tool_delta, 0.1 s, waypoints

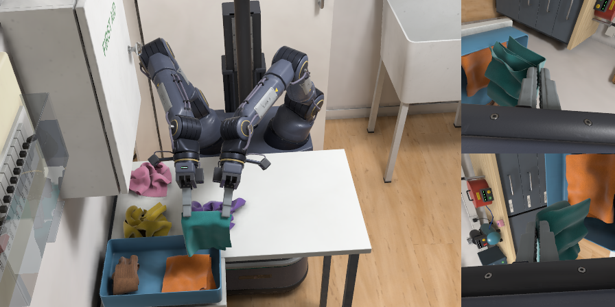R -167 1099 1018, 1 57 -82, -3 82 57, 4. L -68 1101 1014, -15 56 -82, 12 -81 -58, 4. Base. Camera 2169, -3 66 75, 100 5 0

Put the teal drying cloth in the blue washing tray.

R534481534507501500497 L470518539493498500498 B500500500
